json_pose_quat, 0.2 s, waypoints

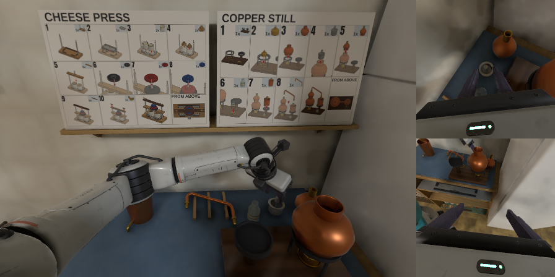R 316 -322 1131, 51 46 -73, 67 -74 0, 128. L 674 171 937, 53 -11 -84, -22 -98 0, 44. Base. Head 37 26. Camera 143 55 1391, 71 54 -44, 60 -80 0
{"right": {"position": [0.316, -0.322, 1.131], "rotation": [0.131, -0.867, -0.335, -0.344], "gripper": 0.128}, "left": {"position": [0.674, 0.171, 0.937], "rotation": [0.029, 0.953, -0.105, 0.283], "gripper": 0.044}, "base": [0.000, 0.000, 0.000], "head": [0.649, 0.460]}

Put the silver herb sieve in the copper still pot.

{"left": {"position": [0.681, 0.168, 0.926]}}
